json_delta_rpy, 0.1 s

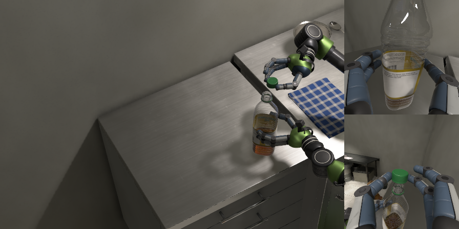R 585 -113 316, 59 81 3, 78 -58 23, 37, tips 0 -28 146, 12 33 147, -12 18 150. L 592 -87 127, 97 -23 0, -23 -97 0, 86, tips 0 52 146, 12 -51 147, -12 -51 147. Camera 406 1217 1609, 26 -63 -73, -95 -29 -8

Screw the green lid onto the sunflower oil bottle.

{"right": {"position": {"x": -1.3, "y": 0.4, "z": -0.5}, "grip": 0.17, "thumb": {"thumb_x": 0.0, "thumb_y": -8.9, "thumb_z": 2.2}}, "left": {"grip": 0.49, "thumb": {"thumb_x": 0.0, "thumb_y": -3.2, "thumb_z": 0.0}, "index": {"index_x": 0.0, "index_y": 3.6, "index_z": -0.1}, "middle": {"middle_x": 0.0, "middle_y": 3.1, "middle_z": 0.0}}}
